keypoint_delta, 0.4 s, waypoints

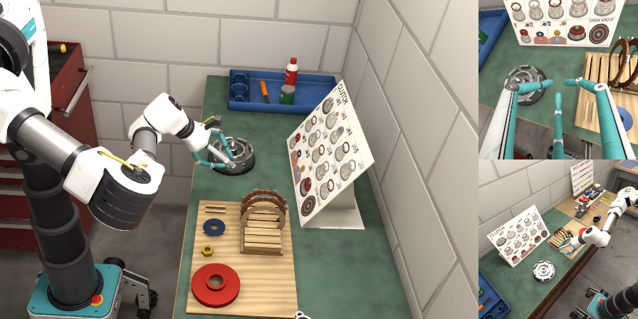R 23 848 999, 58 76 29, -20 48 -85, 25, tips 0 -19 199, 17 10 200, -16 10 200. Base. Camera 977, 4 64 77, 100 -7 0

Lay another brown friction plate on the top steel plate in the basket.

R511482421520509446535470424t500500500i500500500m500501500 B500500500
